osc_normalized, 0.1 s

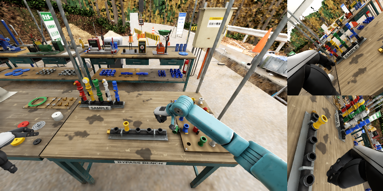R 518 -172 120, 12 -19 -97, 74 67 -4, 0, tips 15 43 124, 24 51 126, 6 51 125. L 373 389 229, 26 -2 -97, -96 10 -26, 96, tips 15 12 123, 21 -106 124, 4 -106 125. Base. Head -8 38. Camera 134 -12 619, 78 -11 -61, -14 -99 0

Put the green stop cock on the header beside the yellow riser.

[-0.002, -0.064, -0.034, -0.088, -0.047, 0.066, 0.27, 0.000, -0.102, 0.005, -0.001, 0.077, -0.006, 0.005, 0.068, 0.000, 0.000, 0.000, 0.000, 0.000, 0.000, 0.000, -1.00, 0.000, 0.000, 0.000, 0.000, 0.000, 0.000, 0.000, 0.000, 0.000, 0.000, 0.000, 0.000, 0.000, 0.000]
